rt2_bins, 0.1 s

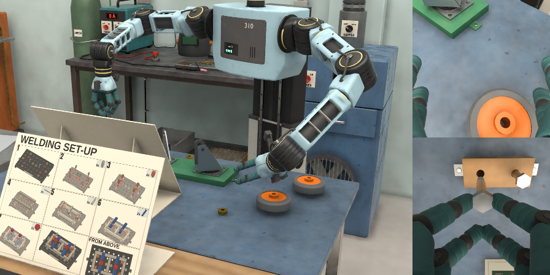R 395 -409 947, 0 0 -100, -34 94 0, 12, tips 18 -13 131, 19 16 131, -19 6 130, -19 -4 130. L 358 288 902, -42 -71 -57, -86 50 1, 112, tips 19 66 131, 19 -66 131, -19 -66 131, -19 65 131. Base. Camera 1481 1164 1495, -68 -66 -33, -70 71 1

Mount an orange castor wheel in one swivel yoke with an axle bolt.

0 128 128 128 128 128 128 255 128 128 128 128 128 128 128 128 128 128 128 128 128 128 128 128 128 128 0 128 128 128 128 128 128 128 128 128 128 128 128 128 128 129
